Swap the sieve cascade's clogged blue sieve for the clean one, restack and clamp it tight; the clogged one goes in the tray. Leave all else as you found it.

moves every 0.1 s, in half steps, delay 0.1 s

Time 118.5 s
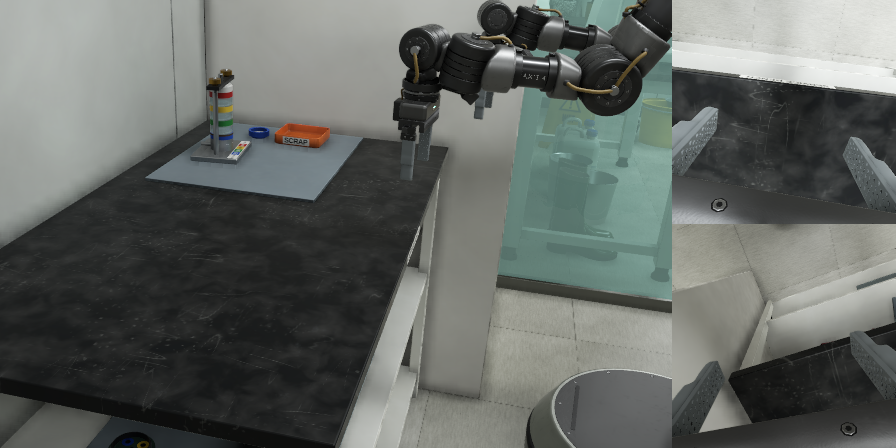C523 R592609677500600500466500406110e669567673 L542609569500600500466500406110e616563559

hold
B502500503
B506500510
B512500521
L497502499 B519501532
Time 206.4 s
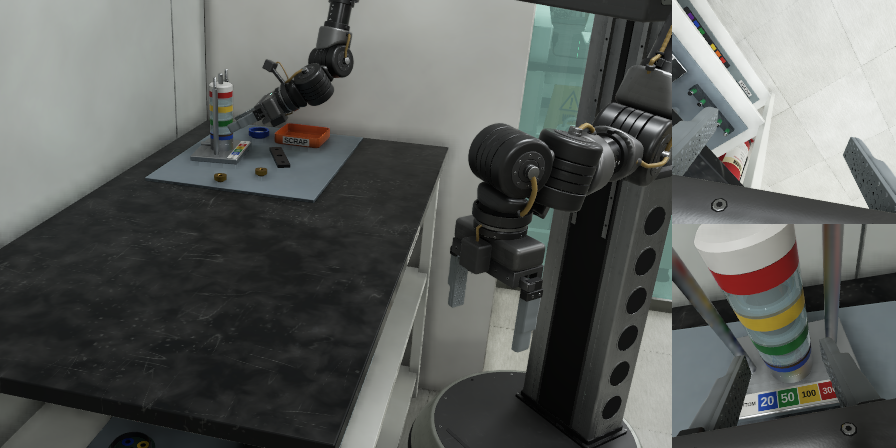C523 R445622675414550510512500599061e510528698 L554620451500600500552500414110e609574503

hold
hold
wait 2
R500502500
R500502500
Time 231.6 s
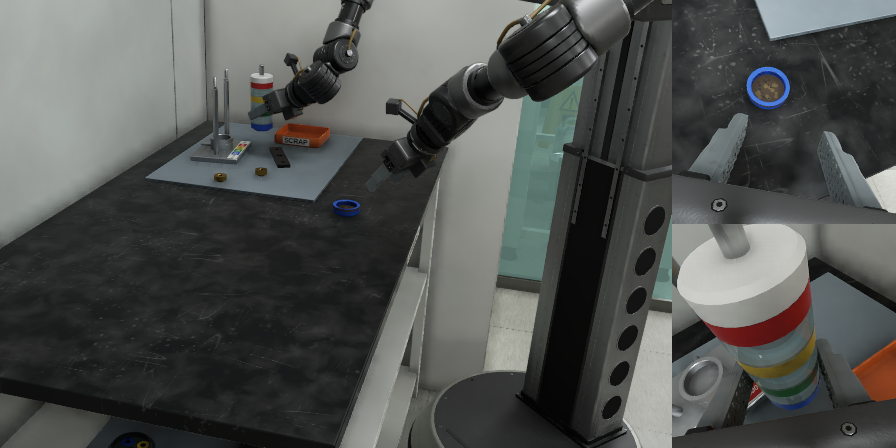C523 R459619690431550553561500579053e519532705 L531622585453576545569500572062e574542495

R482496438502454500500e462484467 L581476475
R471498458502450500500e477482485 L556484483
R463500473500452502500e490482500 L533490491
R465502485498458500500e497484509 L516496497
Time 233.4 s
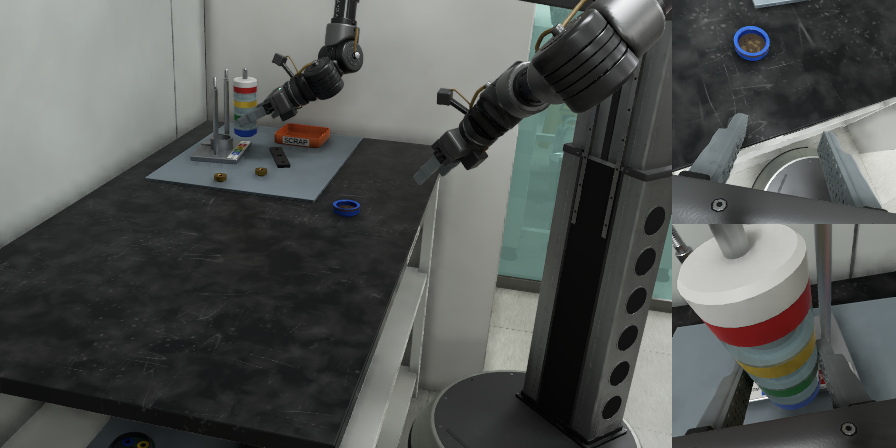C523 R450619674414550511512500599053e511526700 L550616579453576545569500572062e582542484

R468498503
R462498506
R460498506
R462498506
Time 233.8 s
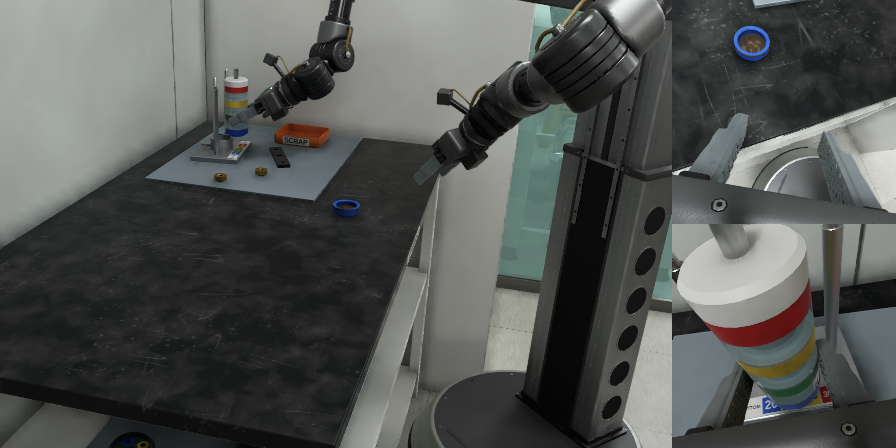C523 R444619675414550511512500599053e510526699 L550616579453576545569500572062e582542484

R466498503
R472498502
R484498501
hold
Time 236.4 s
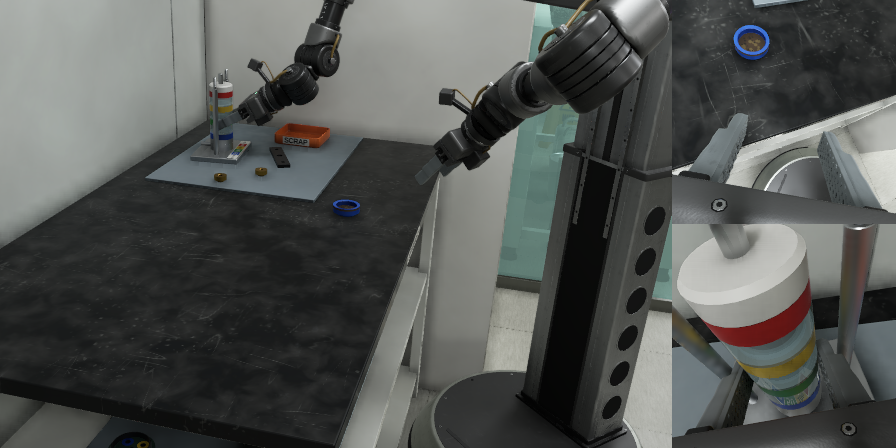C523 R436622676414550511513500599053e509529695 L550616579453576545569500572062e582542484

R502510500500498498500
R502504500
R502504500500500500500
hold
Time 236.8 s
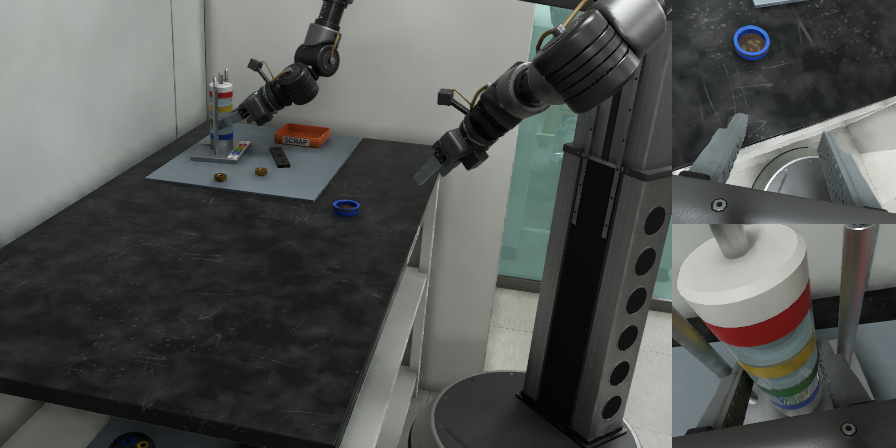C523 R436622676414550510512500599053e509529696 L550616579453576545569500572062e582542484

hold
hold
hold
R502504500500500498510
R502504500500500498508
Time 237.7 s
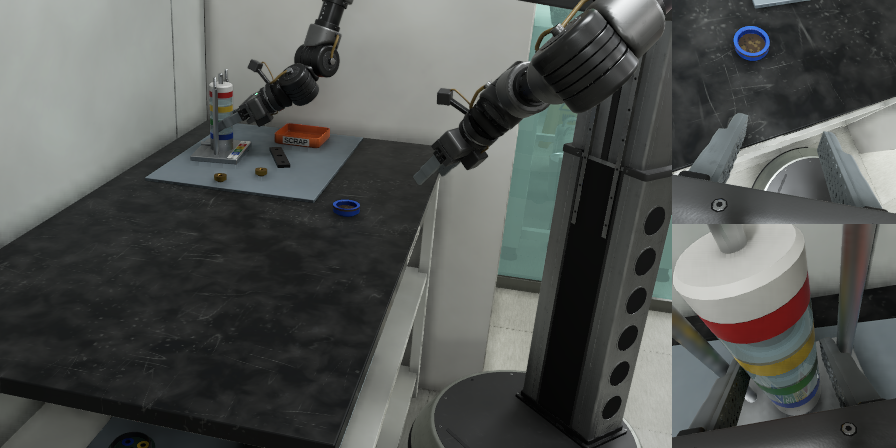C523 R436623676414550511512500599061e509529696 L550616579453576545569500572062e582542484

R508498499
R520498497
R536500496
R548498494
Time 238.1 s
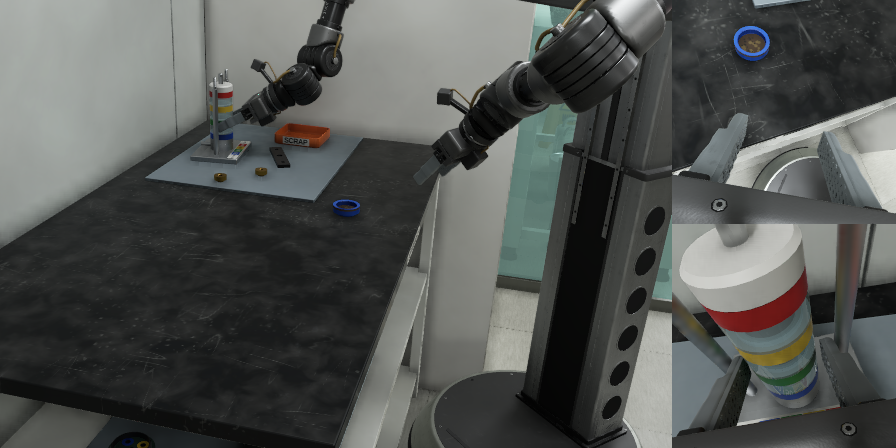C523 R439623675414550511512500599061e509529696 L550616579453576545569500572062e582542484

R562500494488508490500e507480521
R573508490465522471500e510460537
R573514486451534459500e513446544
R563518488448542452500
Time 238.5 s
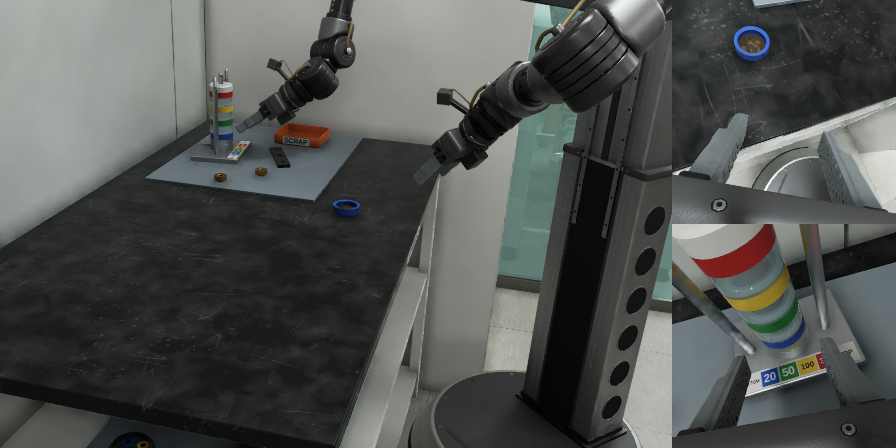C523 R452624674422562510523513596061e511525701 L550616579453576545569500572062e582542484

R553520490447550448500
R549524492450560443500
R549526492458566438500
R548524494466570437500
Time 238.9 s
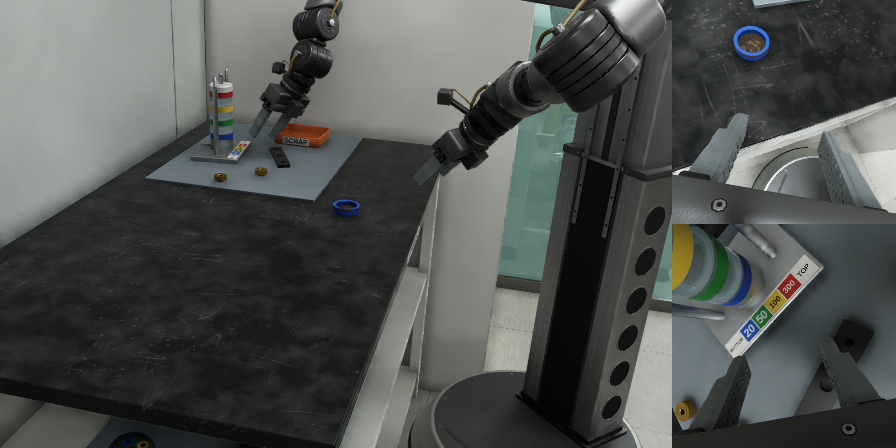C523 R463629671454589505564529571061e512517706 L550616579453576545569500572062e582542484

R543520493472572440500
R538516494482562448500
R528510496490546461500e476512465
R515504496497524478500
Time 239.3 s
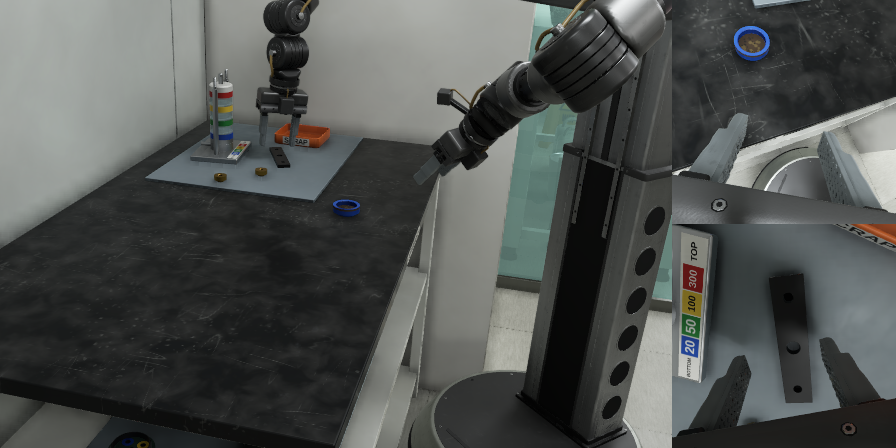C523 R472633670496600500596504527061e507519699 L550616579453576545569500572062e582542484

hold
hold
R502506502500500498491
R500516500
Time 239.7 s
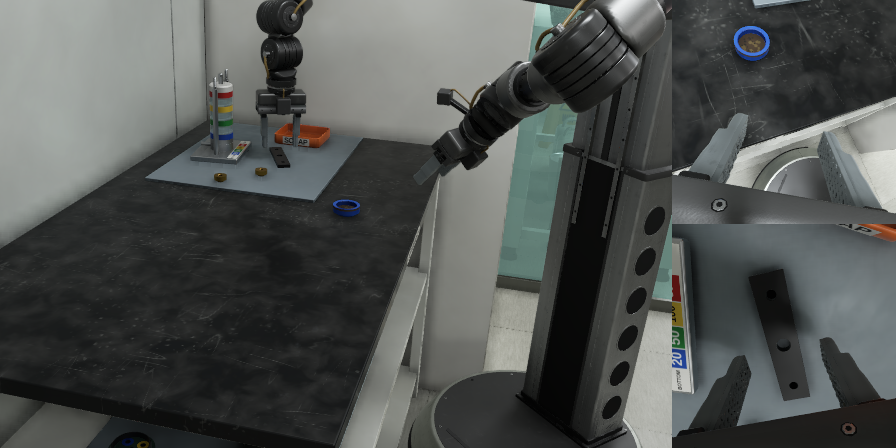C523 R473633670500600500597500524061e506519698 L550616579453576545569500572062e582542484

R500524500500502500500
R500528498500502502492
R500524500
R500518500
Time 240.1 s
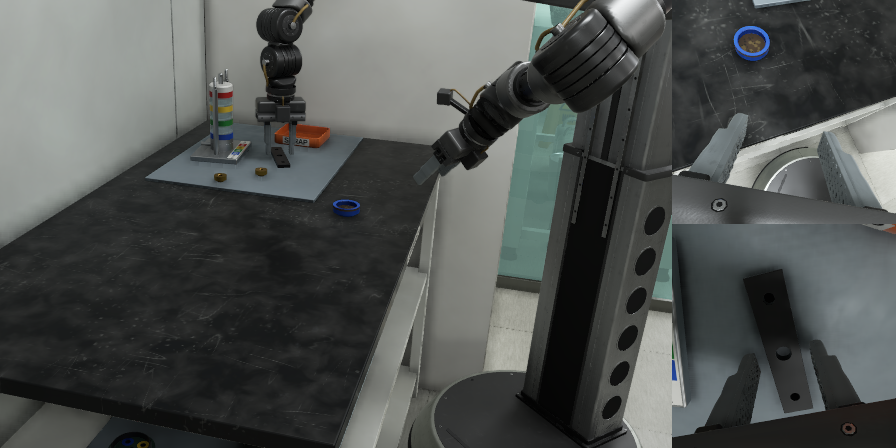C523 R473638669500600500597500523044e506522696 L550616579453576545569500572062e582542484

R500510500
hold
hold
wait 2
R500500500500500500493
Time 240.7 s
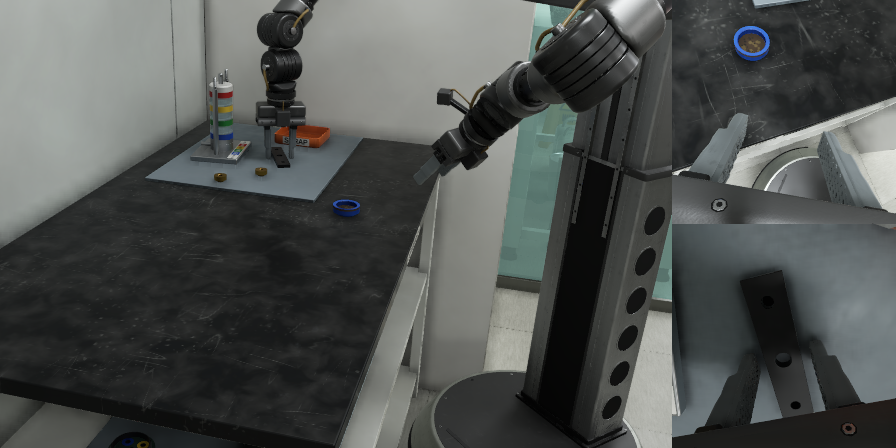C523 R473640670499600500597501523044e506524695 L550616579453576545569500572062e582542484

hold
hold
R502498500500500500493
R502498500500500500493
R500500500500500500493
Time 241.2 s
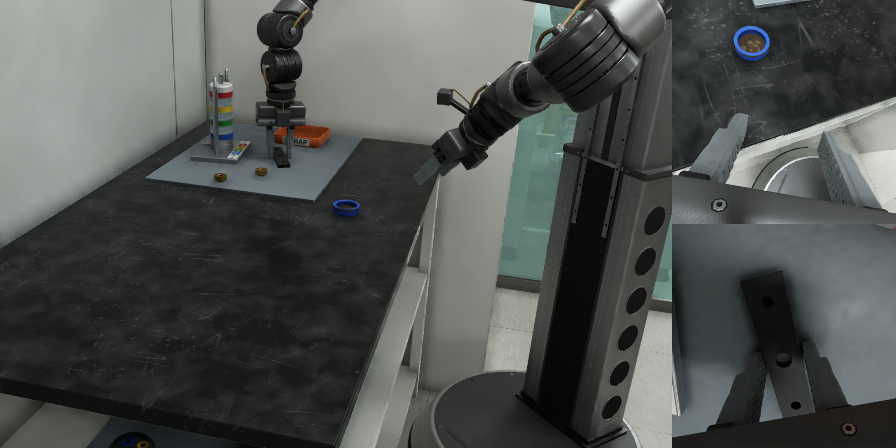C523 R473640670500600500597500523033e506524695 L550616579453576545569500572062e582542484

R500500500500500500493
hold
R500498500500500500493
R500486500500500500504
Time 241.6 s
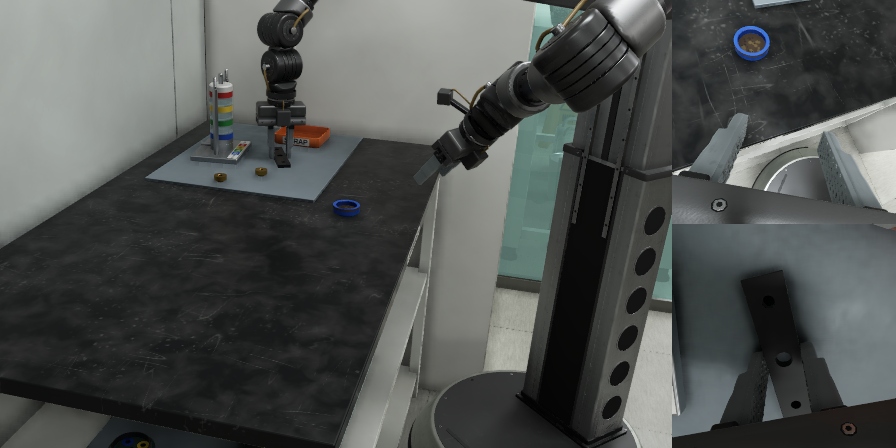C523 R473640670500600500597500523029e506524695 L550616579453576545569500572062e582542484

R500468500
R500438500500504500500
R502410500500510498500
R500388500500512498500
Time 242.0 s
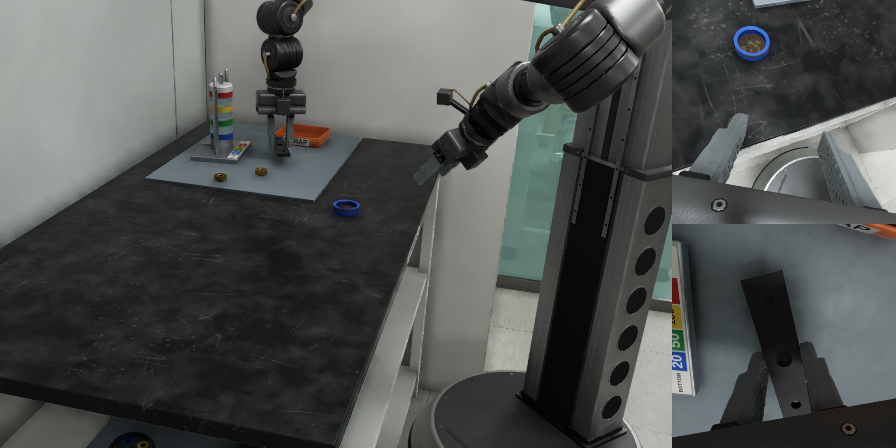C523 R473631670499600500598501521029e506519698 L550616579453576545569500572062e582542484

R498378498500514500500
R492374501500514500500
R482376503500516498500
R460382506500518498500
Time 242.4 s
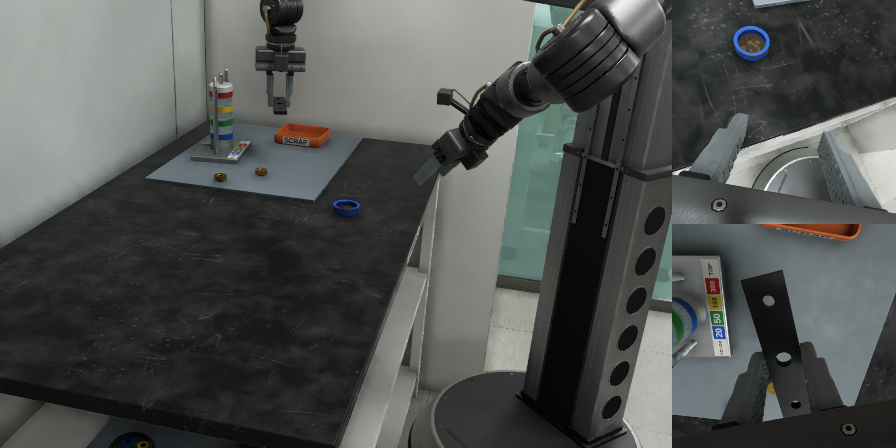C523 R472605670499600500599501511029e509507707 L550616579453576545569500572062e582542484

R439396510502520498500
R411430514502518498500e466486463
R393464515500516498500e448488439
R387492516500516500500e439486423
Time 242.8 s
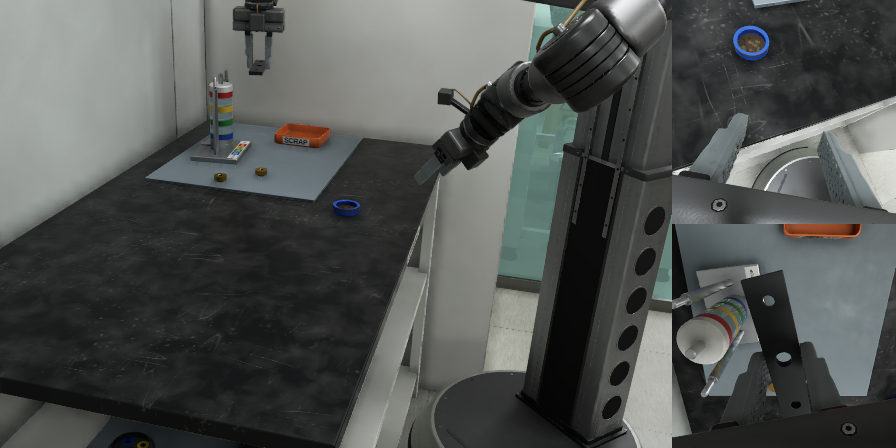C523 R454586673501600499600499496029e504500701 L550616579453576545569500572062e582542484

R397506514502514502500e438486413
R427512512502510502500
R459514507
R482512503500502502500
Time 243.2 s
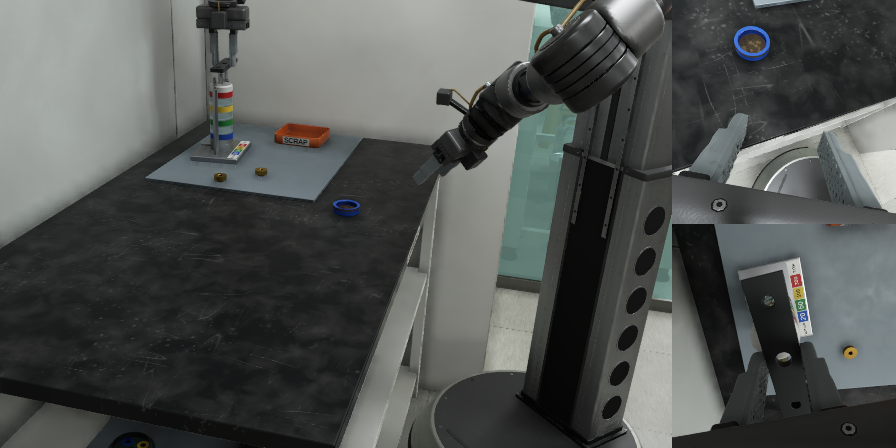C523 R438588675501600500599499489029e494499687 L549616579453576545569500572062e582542484

R494504501500502502500
R500500502
hold
hold
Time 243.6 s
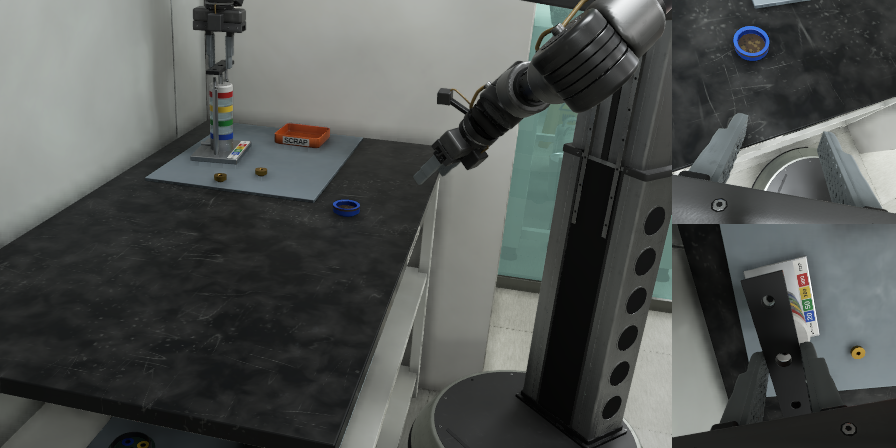C523 R438589676500600500599500488029e494500686 L550616579453576545569500572062e582542484

R500506498
R500514498
R502514498
R500512498
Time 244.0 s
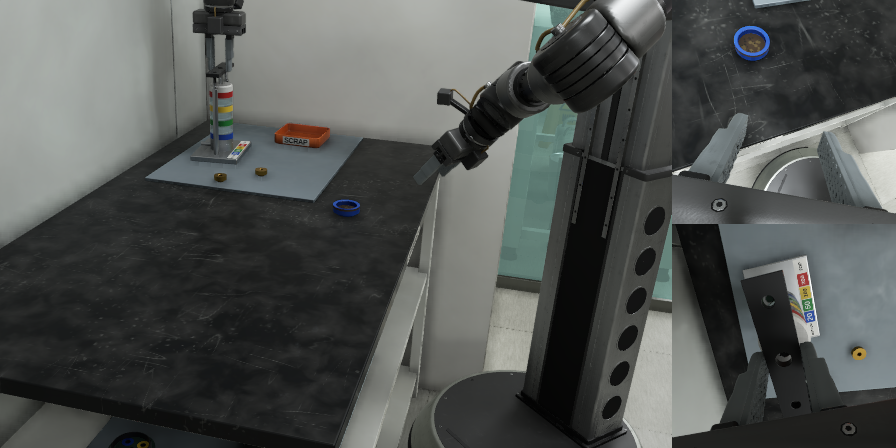C523 R438591675500600500599500488029e494501685 L550616579453576545569500572062e582542484

R500508500
R502506500
R502504500
hold
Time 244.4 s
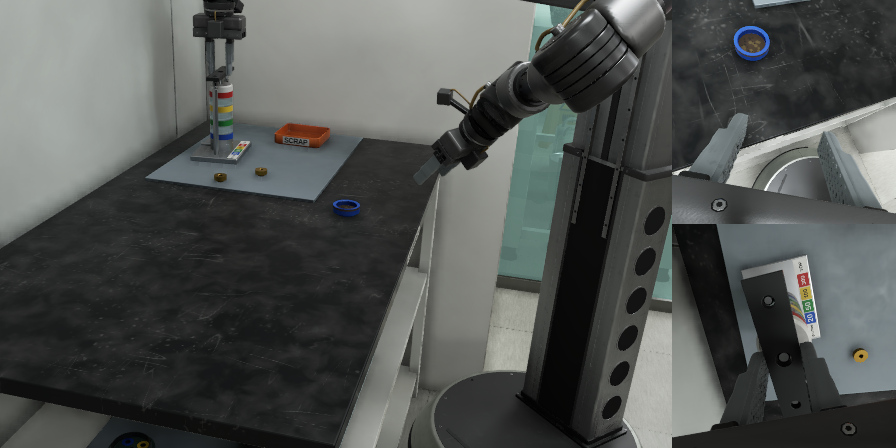C523 R438593675500600500599500488029e494502685 L550616579453576545569500572062e582542484

hold
hold
R500504500
R500510500
R502516500
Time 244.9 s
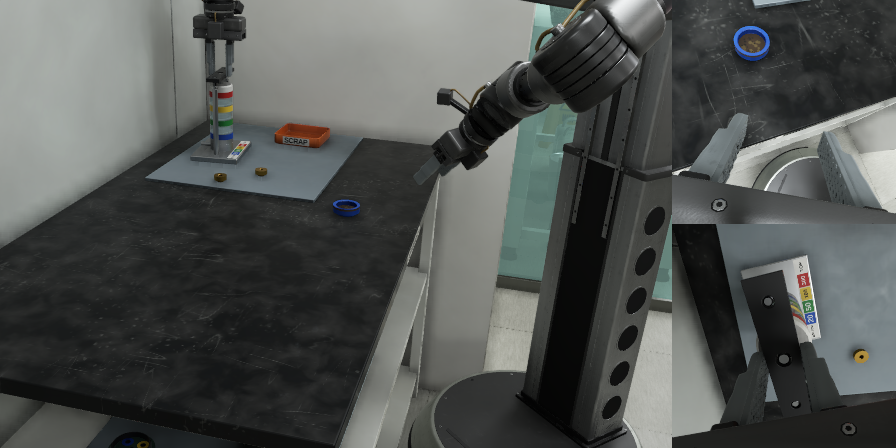C523 R438594675500600500599500488029e494502685 L550616579453576545569500572062e582542484

R502518498
R502516500
R502514500
hold
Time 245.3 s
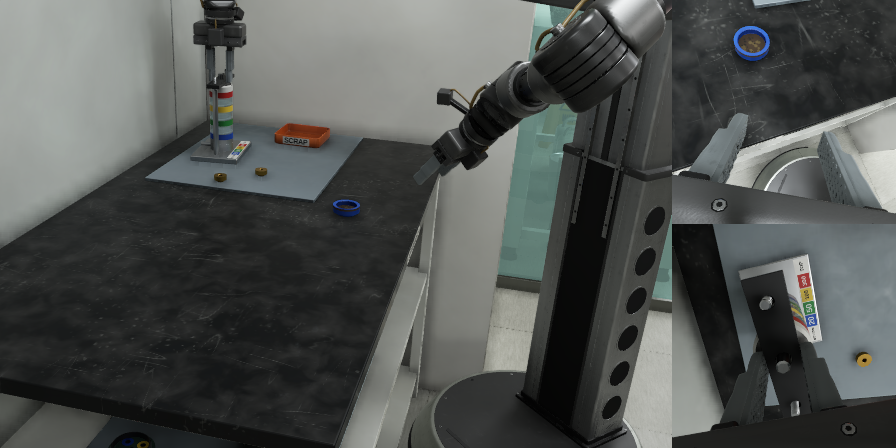C523 R438598675500600500599500488029e494505684 L550616579453576545569500572062e582542484

hold
hold
R502504500500500498514
hold
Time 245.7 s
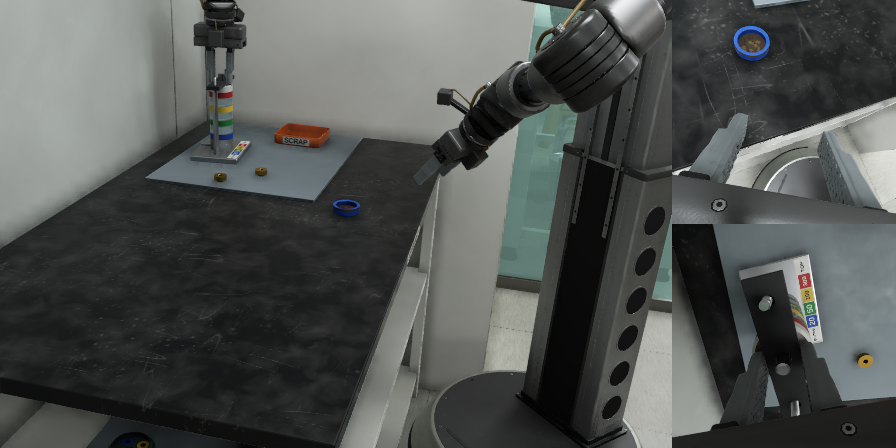C523 R438598675499600500599501488029e494505684 L550616579453576545569500572062e582542484

hold
hold
R500496500
R500484500
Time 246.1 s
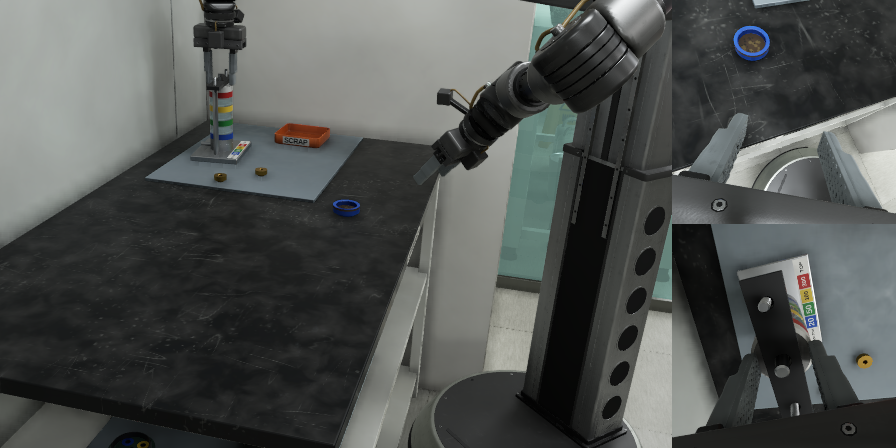C523 R438598675500600500599500488043e493505683 L550616579453576545569500572062e582542484

R502470498500498500500
R509456491500486500500
R521448476500472500500
R540458447500454500500
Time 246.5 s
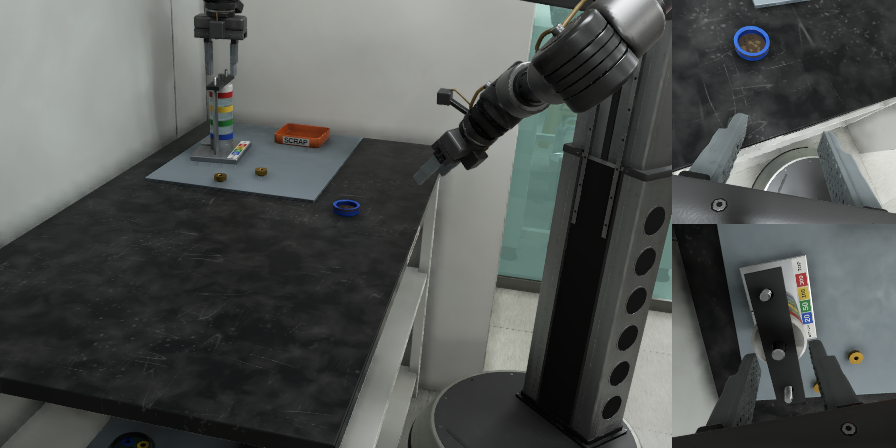C523 R439591674500600500600500495043e494502685 L550616579453576545569500572062e582542484

R560474420500438500500
R572490406500432500500e511486519
R573504401500430500500
R570532406500424498500
